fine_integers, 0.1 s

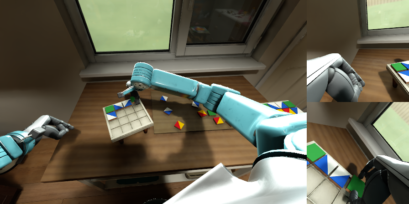R 565 -151 904, -2 0 -100, 100 -3 -2, 20, tips 17 22 107, 17 70 108, 6 44 63. L 503 127 938, 13 -54 -83, -98 -18 -4, 0, tips 21 -44 80, 18 -47 124, 6 -43 74. Base. Head -28 47. Camera 148 -37 1337, 60 -32 -73, -47 -88 0
56508,-15143,90425,-22492,-21810,229,2032,1690,2174,10721,1687,6984,10779,629,4429,6315,50302,12737,93775,20749,-17586,6671,0,2087,-4413,8037,1777,-4699,12430,622,-4331,7425,0,0,0,-4870,8221

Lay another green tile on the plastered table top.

56511,-15014,90029,-22274,-21237,-632,499,1696,2689,10554,1784,6320,10552,631,4437,6316,50296,12736,93779,20750,-17587,6671,0,2155,-4474,8070,1762,-4736,12461,623,-4331,7415,-14,-17,0,-4899,8223
